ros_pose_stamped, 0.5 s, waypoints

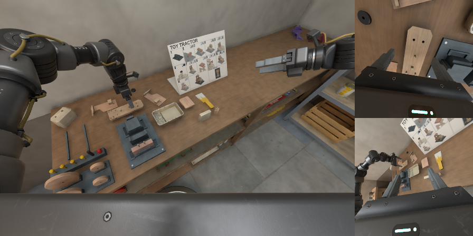R 558 -318 1121, 43 75 -51, 43 -66 -61, 70. L 641 277 858, 1 1 -100, -88 -48 -2, 97. Base. Head 0 55. Camera 124 -2 1413, 57 0 -82, 0 -100 0
right_pose: {position: {x: 0.5581, y: -0.3177, z: 1.1215}, orientation: {x: -0.860, y: -0.114, z: -0.301, w: 0.396}}
right_gripper: {position: 0.0698}
left_pose: {position: {x: 0.6405, y: 0.2771, z: 0.8585}, orientation: {x: -0.859, y: 0.511, z: -0.004, w: 0.008}}
left_gripper: {position: 0.0970}
base: {forward: 0.0000, left: 0.0000, turn_left: 0.000}
head: {pan: -0.002, tilt: 0.959}

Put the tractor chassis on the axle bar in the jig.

right_pose: {position: {x: 0.5569, y: -0.3168, z: 1.1224}, orientation: {x: -0.860, y: -0.114, z: -0.301, w: 0.395}}
left_pose: {position: {x: 0.6368, y: 0.2708, z: 0.8019}, orientation: {x: -0.866, y: 0.500, z: -0.001, w: 0.000}}
